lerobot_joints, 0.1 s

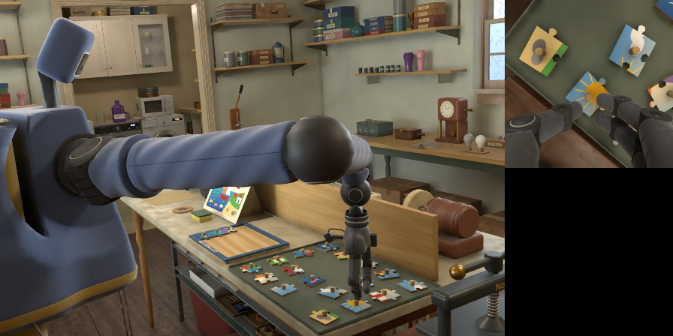R joints 118 74 -127 115 -77 2 99, 601 -543 59, 1 1 -100, 87 50 1, 17, tips 0 -20 176, 15 19 178, -15 19 178. Torso joints 640. Base. Camera -372 -1386 656, 60 78 -20, 78 -62 -8
{"j1.pos": 117.7, "j2.pos": 73.9, "j3.pos": -126.9, "j4.pos": 114.9, "j5.pos": -77.1, "j6.pos": 2.4, "j7.pos": 98.8, "grip.pos": 11, "thumb_x.pos": 0.0, "thumb_y.pos": -20.0, "thumb_z.pos": 176.5, "index_x.pos": 15.2, "index_y.pos": 19.3, "index_z.pos": 177.7, "middle_x.pos": -15.2, "middle_y.pos": 19.1, "middle_z.pos": 177.9, "t1.pos": 639.9, "forward.pos": 0.0, "left.pos": 0.0, "turn_left.pos": 0.0}

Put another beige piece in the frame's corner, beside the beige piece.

{"j1.pos": 117.6, "j2.pos": 74.2, "j3.pos": -127.0, "j4.pos": 115.3, "j5.pos": -77.0, "j6.pos": 1.9, "j7.pos": 99.1, "grip.pos": 11, "thumb_x.pos": 0.0, "thumb_y.pos": -19.3, "thumb_z.pos": 176.5, "index_x.pos": 15.2, "index_y.pos": 19.4, "index_z.pos": 177.7, "middle_x.pos": -15.2, "middle_y.pos": 19.2, "middle_z.pos": 177.9, "t1.pos": 639.9, "forward.pos": 0.0, "left.pos": 0.0, "turn_left.pos": 0.0}
